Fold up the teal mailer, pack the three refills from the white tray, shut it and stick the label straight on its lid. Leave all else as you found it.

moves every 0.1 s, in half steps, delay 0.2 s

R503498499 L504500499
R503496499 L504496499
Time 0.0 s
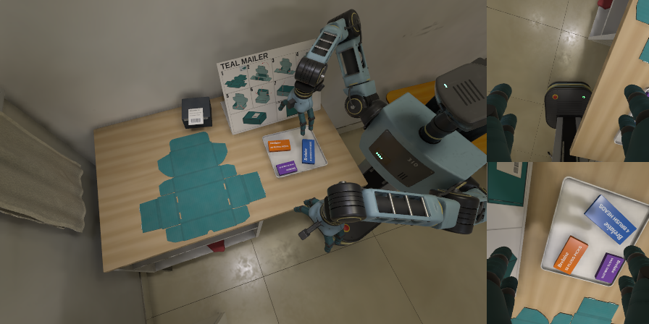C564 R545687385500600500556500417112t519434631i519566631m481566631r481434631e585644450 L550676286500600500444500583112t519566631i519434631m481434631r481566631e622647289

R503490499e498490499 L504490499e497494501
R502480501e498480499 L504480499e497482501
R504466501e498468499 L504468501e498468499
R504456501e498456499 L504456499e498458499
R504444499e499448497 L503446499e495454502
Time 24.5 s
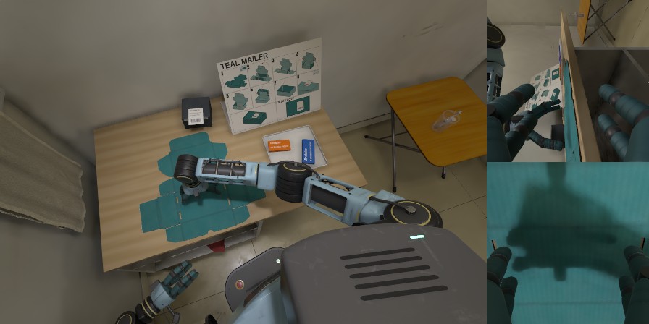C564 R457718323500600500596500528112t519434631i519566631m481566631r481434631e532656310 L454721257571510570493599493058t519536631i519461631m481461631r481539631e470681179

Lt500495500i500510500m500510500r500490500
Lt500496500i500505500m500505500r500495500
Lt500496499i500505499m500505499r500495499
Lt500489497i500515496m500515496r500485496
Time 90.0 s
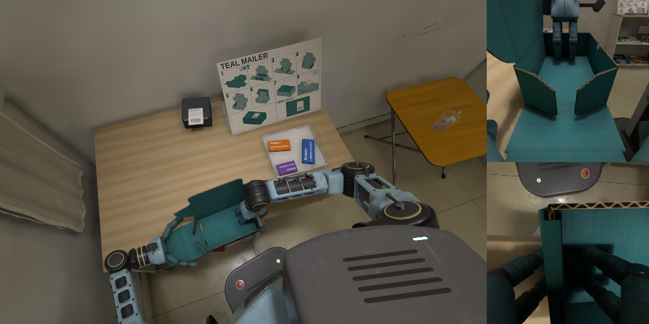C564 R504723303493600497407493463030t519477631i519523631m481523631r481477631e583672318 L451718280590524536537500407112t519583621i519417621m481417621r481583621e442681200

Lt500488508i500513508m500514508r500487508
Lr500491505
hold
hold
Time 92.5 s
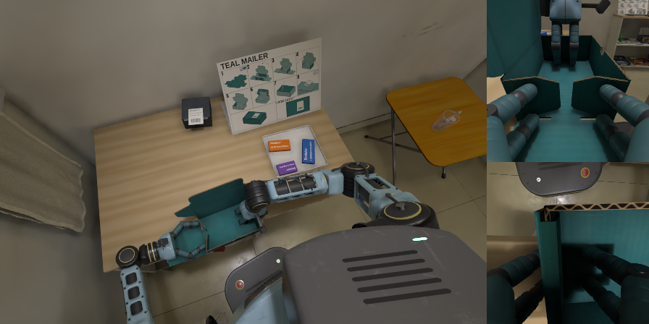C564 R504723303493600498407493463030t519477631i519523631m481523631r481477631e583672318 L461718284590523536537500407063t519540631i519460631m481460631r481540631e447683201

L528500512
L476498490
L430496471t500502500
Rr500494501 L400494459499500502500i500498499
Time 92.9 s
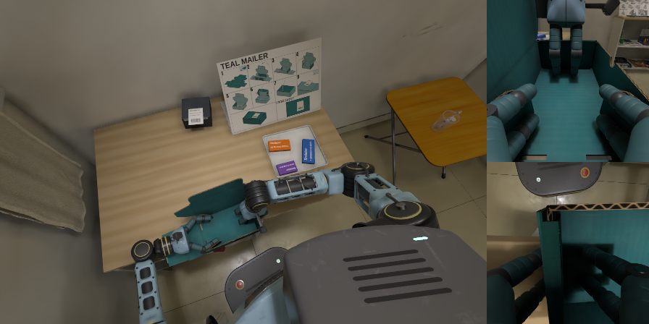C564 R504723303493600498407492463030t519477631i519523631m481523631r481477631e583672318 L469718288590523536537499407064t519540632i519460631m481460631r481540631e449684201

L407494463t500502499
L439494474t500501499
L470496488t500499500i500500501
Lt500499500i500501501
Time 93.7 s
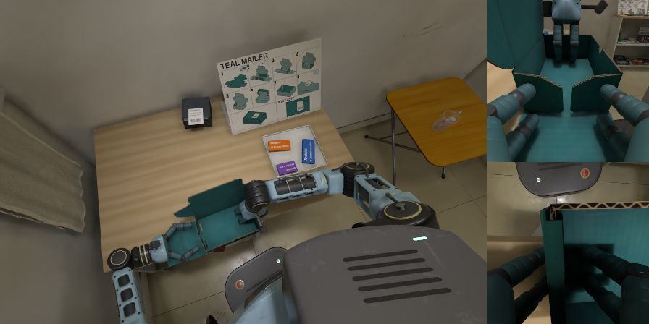C564 R504723303493600497407493463030t519477631i519523631m481523631r481477631e583672318 L453717281590524536537499407065t519541631i519459631m481460631r481540631e443681201

L486498493499498504500t500494500i500505500m500506500r500494500
L469494485498496506500t500488500i500512500m500512500r500488500
Rt501497501 L457492478498496506500t500488500m500512500r500488500
L452492473498494506500t500488500i500512500m500512500r500488500
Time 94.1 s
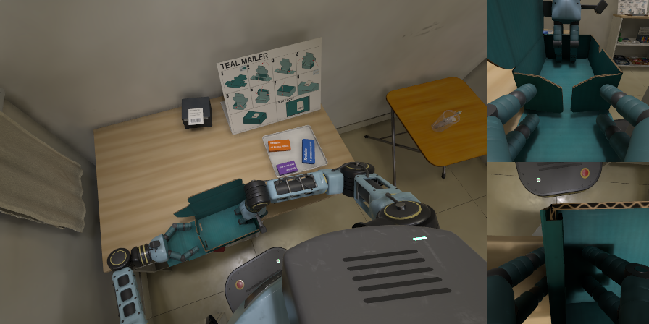C564 R504723303493600497407493463030t519477631i519523631m481523631r481477631e583672318 L452717281590525537538500407060t519538631i519461631m481462631r481538631e442680200

Rr500495502 L455494465498492506500t500495500i500505500m500505500r500495500
L460496450498488506500t500491498i500514497m500514497r500486497
Rr500495502 L472498422498482506500t500495500i500505500m500505500r500495500
L483502397499476504500t500498499i500504499m500504499r500496499
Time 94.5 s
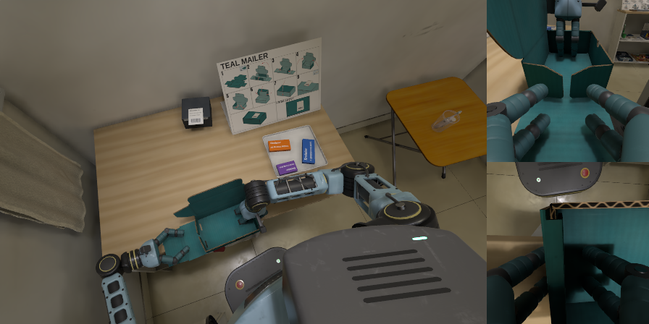C564 R504723304493600497407493463030t519477631i519523631m481523631r481477631e583672318 L444716276588528540541500409036t519526631i519473631m481473631r481527631e440678196

L494516379497470503500t500488496i500519493m500518493r500482493
Rt500498502 L500536379497464503500t500500501i500501500m500501500r500500501
L502570403496462505500t500493499i500511497m500511497r500489497
L500598432496464505500t500506502i500491503m500491503r500509503
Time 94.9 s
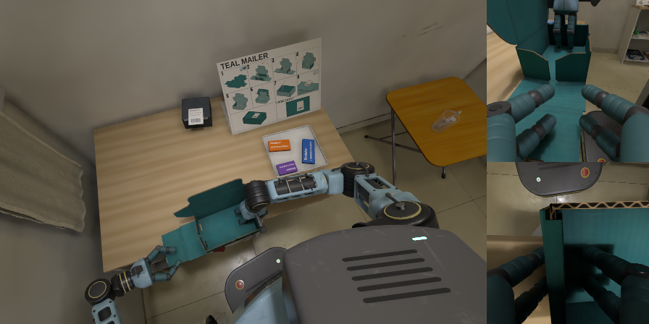C564 R504723304493600498407493463030t519477631i519523631m481523631r481477631e583672318 L441718261581530551554500416015t519517629i519486628m481486628r481514628e447674179

L495604473496470505500t500504501
Rt500497501 L491592507497476503500
L487558538497484503500
L487528555
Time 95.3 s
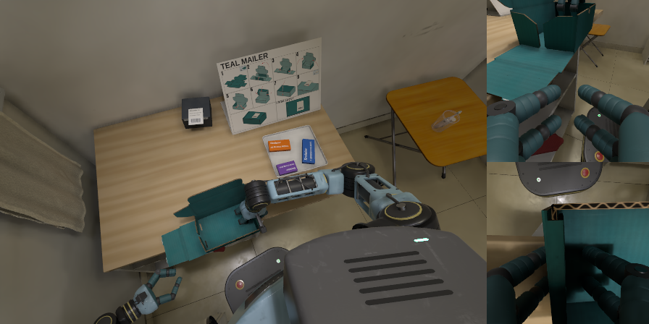C564 R504723304493600497407493463030t519477631i519523631m481523631r481477631e583672318 L439733251568533566570500428024t519521631i519480630m481481630r481520630e455676176

L490508547
Rr500496501
hold
L501498504
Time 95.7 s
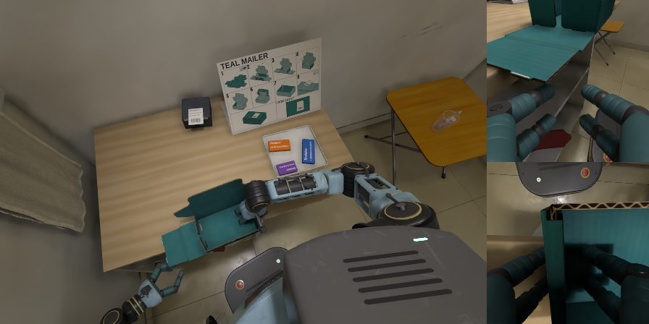C564 R504723303493600498407493463030t519477631i519523631m481523631r481477631e583672318 L438737258565534568572500431026t519521631i519479631m481479631r481521631e454678181

hold
hold
hold
hold
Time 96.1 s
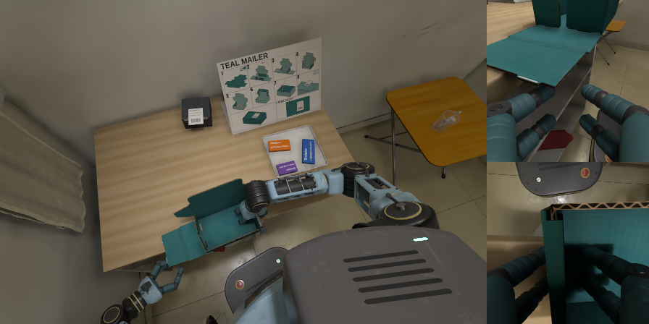C564 R504723304493600498407493463030t519477631i519523631m481523631r481477631e583672318 L438737259565534568572500431026t519521631i519479631m481479631r481521631e454678182

L501500503
hold
Rt500497500
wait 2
Rt500497501
hold
L503490503500498500500
L506472506
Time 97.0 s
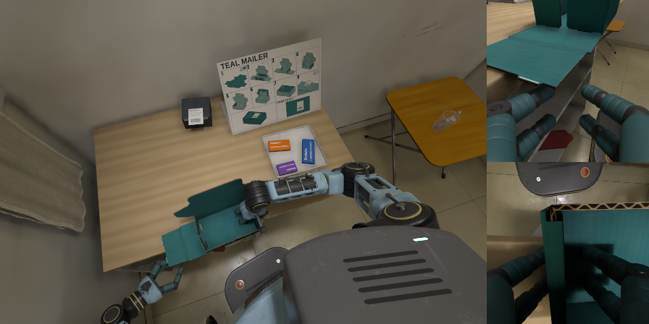C564 R504723303493600498407493463030t519477631i519523631m481523631r481477631e583672318 L438737259565534568572500431026t519521631i519479631m481479631r481521631e454679182

Rr500497502 L511452506
L516434497501498503500
L518428496511508512500e508474458
L516432502526526528500
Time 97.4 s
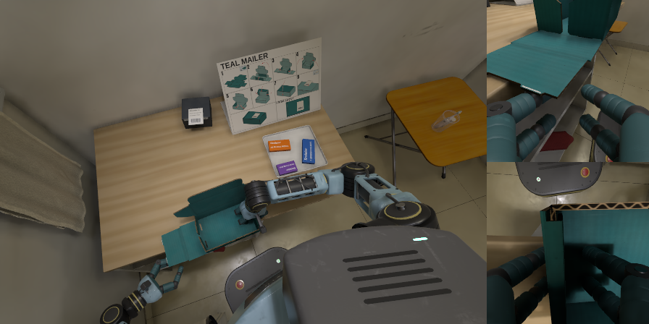C564 R504723303493600498407493463030t519477631i519523631m481523631r481477631e583672318 L438732260564534569573500432026t519521631i519479631m481479631r481521631e455677178

Ri500501500 L512442513540544542500
L507454522554556553500
Rt500497501 L506464525560562557500
L505470527566562559500
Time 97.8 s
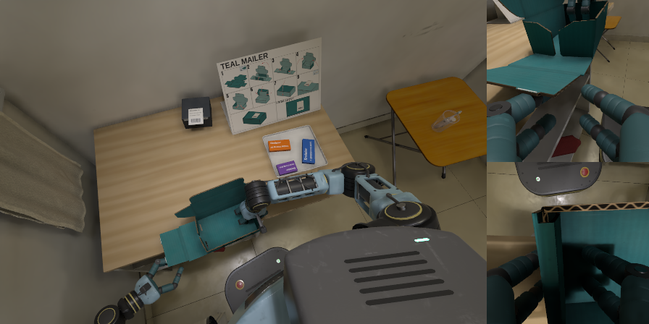C564 R504723303492600498407492463030t519477631i519522631m481523631r481476631e583672318 L441722260568535564561521424026t519521631i519478631m481479631r481521631e453674176

Ri500502501 L505474527567562555500i500501501
Rt500498501r500498501 L505476527567560551500
Rm500501501 L503478529566556547500
L503480529564554541500
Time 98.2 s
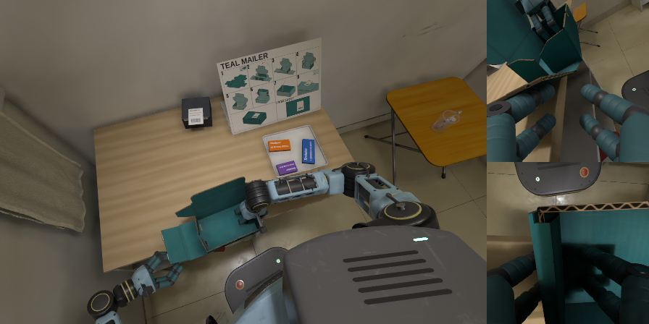C564 R504723303492600498408492463030t519476631i519522630m481523631r481476631e583672318 L441717264576537553522562425026t519521631i519479631m481479631r481521631e448676182

Ri500503501r500499501 L503480529563550539500
L503480527563550537500
Rt500498501i500503502 L505478527558546533500i500498500
L508476530552540527500i500497500
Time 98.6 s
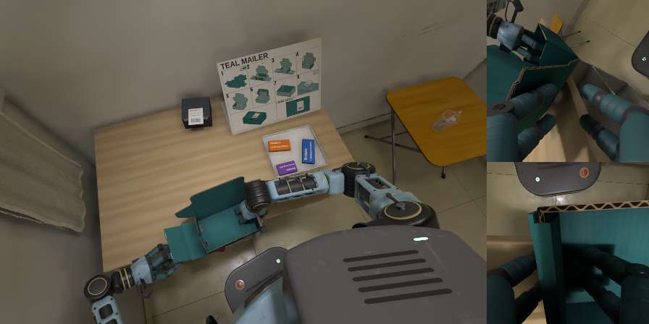C564 R504723303492600497408492463030t519477631i519522631m481523631r481476631e583672318 L442714268582539543485586451024t519521631i519481631m481479631r481521631e444677188

L515472537540530518500
Rt500498501i500503501r500499501 L525468543
L535466546512508502500i500496500
L545470548i500497501
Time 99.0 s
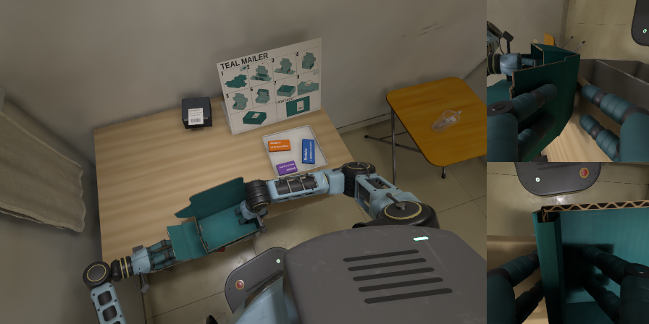C564 R504723304492600497407492463030t519477631i519523631m481524631r481477631e583672318 L443711273585540536465592481025t519521631i519480631m481479630r481521631e442678193

L552478544503502499500i500497501m500500501
L560490540500500500500
L563502533497500508500
Ri500501500 L560514528491500520500
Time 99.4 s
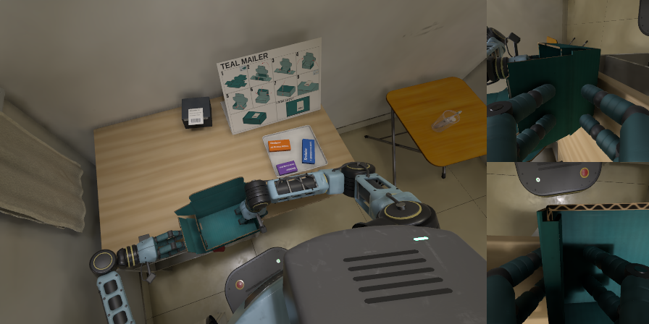C564 R504723304493600497407492463031t519477631i519524632m481524631r481477631e583672318 L450706280585539535464592485026t519521631i519479631m481479631r481521631e443680196

Ri500500499 L552518522486500533500
Ri500498499 L537514515482498547500
L526510511479498554500
L521508507478500558500i500501499
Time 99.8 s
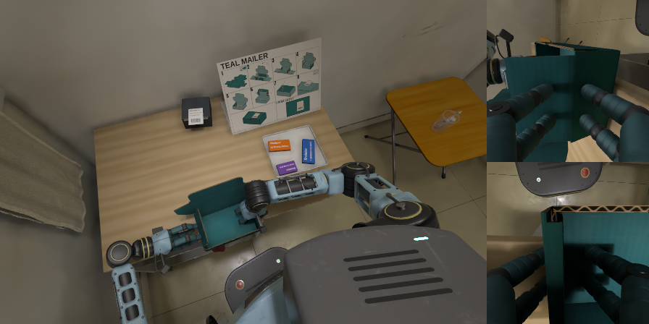C564 R504723304493600498407493463032t519477631i519525632m481524632r481477631e583672318 L459708284581550532454587481028t519521631i519476632m481479631r481521631e444680196

L518508509478500558500i500502499
L517508506476500557500
Rr500498500 L514512507475500559500
Rt500497500 L515514505475500559500i500501500m500499500
